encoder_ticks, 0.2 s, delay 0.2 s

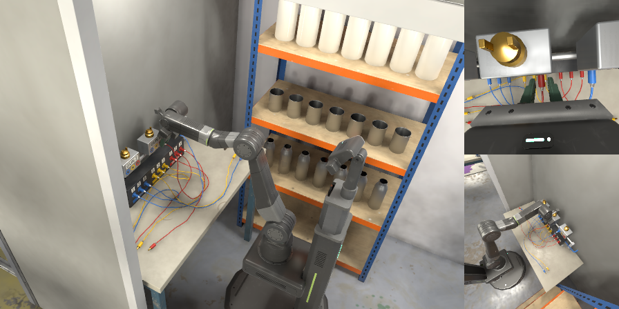R joints -3 31 53 -1 74 3, 688 -35 1022, 37 0 -93, 0 -100 0, 24. Torso joints 265. Base. Camera -249 1150 2256, 33 -68 -66, -88 -47 4
2012,2398,2651,2036,2893,2085,24,265,0,0,2048

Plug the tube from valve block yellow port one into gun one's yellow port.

2012,2364,2662,2030,2917,2102,24,265,0,0,2048
